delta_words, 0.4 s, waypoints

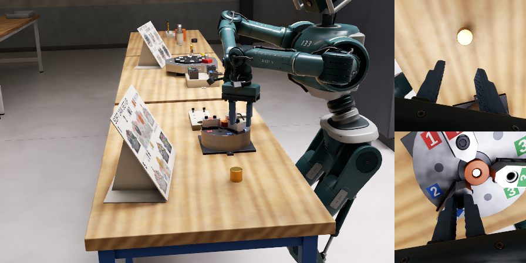R 118 568 1841, 0 100 0, 16 0 99, 12. L 125 495 1547, -1 100 -1, -91 0 42, 42. Base. Camera 692, -1 32 95, 100 2 0

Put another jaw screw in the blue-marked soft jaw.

R down 3 tipaway 0 open 12 L right 0 B500500500
